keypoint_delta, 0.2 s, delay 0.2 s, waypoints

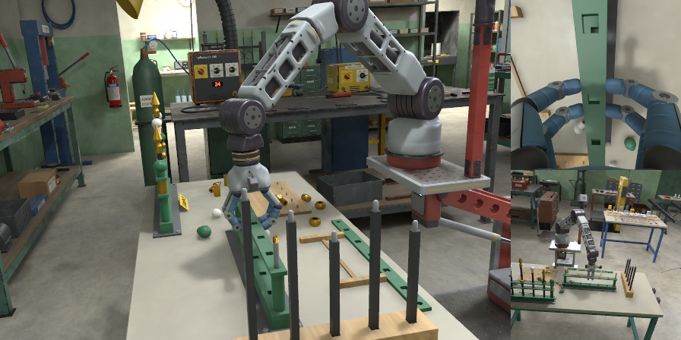R -25 396 962, 4 100 -1, -98 4 -18, 25, tips 19 -23 134, 18 18 133, -18 18 133, -18 -22 135. Base. Camera 505, -1 26 96, 100 5 0

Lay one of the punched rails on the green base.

R501503500600496520401505483t500453513i500556513m500556514r500449512 B500500500
